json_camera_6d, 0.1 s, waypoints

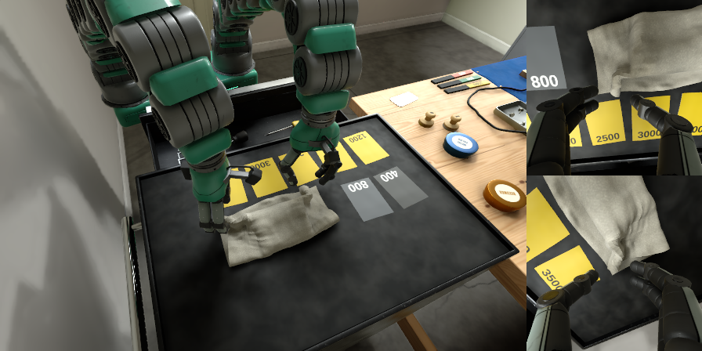R -79 68 540, 5 64 77, -10 77 -63, 44, tips 0 -31 146, 12 30 147, -12 30 146. L 96 4 597, 0 71 71, -98 15 -16, 44, tips 0 31 145, 12 -30 146, -12 -30 146. Camera 1474, 2 -63 -77
{"right": {"position": [-0.079, 0.068, 0.540], "rotation": [0.993, 0.052, -0.101, -0.105, 0.771, -0.628], "gripper": 0.044, "thumb": [0.000, -0.031, 0.146], "index": [0.012, 0.030, 0.147], "middle": [-0.012, 0.030, 0.146]}, "left": {"position": [0.096, 0.004, 0.597], "rotation": [0.221, 0.688, -0.691, -0.975, 0.153, -0.159], "gripper": 0.044, "thumb": [0.000, 0.031, 0.145], "index": [0.012, -0.030, 0.146], "middle": [-0.012, -0.030, 0.146]}}

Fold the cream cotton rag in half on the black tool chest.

{"right": {"position": [-0.082, 0.069, 0.542], "rotation": [0.995, 0.057, -0.086, -0.099, 0.773, -0.627], "gripper": 0.044, "thumb": [0.000, -0.032, 0.145], "index": [0.012, 0.031, 0.146], "middle": [-0.012, 0.030, 0.146]}, "left": {"position": [0.095, 0.004, 0.599], "rotation": [0.314, 0.675, -0.668, -0.949, 0.228, -0.216], "gripper": 0.045, "thumb": [0.000, 0.032, 0.145], "index": [0.012, -0.031, 0.146], "middle": [-0.012, -0.030, 0.146]}}
